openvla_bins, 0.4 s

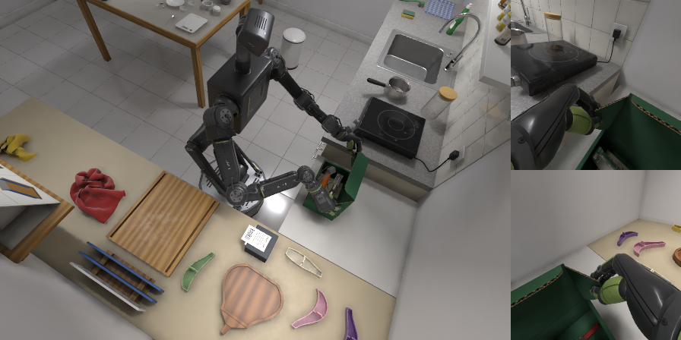R 359 160 1167, 64 30 71, 15 85 -50, 0, tips 14 41 124, 25 54 126, 3 52 124, -10 43 56, -22 41 51. L 501 -68 1317, 26 92 29, -90 34 -28, 0, tips 14 -40 124, 23 -53 125, 4 -52 124, -10 -43 56, -22 -42 51. Base. Camera 1240, 9 -50 -86

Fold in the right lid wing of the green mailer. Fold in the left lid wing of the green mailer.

111 110 158 127 167 136 0 127 128 128 127 125 126 128 130 129 128 128 128 128 128 128 92 140 138 106 125 97 0 127 128 128 127 130 127 128 126 129 128 128 128 128 128 128 128 128 128
